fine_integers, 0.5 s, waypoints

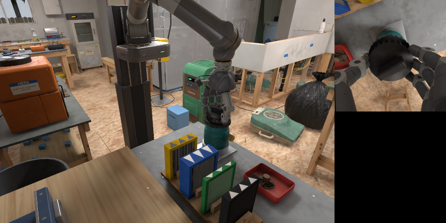R 718 -36 178, 0 0 -100, -92 38 0, 80, tips 0 -51 176, 30 43 178, 0 52 178, -30 43 178. Camera 1156 -592 536, -73 52 -45, 59 80 -4
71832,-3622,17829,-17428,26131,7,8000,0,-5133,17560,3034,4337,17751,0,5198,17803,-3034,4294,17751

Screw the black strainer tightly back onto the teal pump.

71912,-3605,16769,-11959,29022,-31,6524,0,-2100,16973,3034,2750,17505,0,2608,17459,-3034,2735,17507
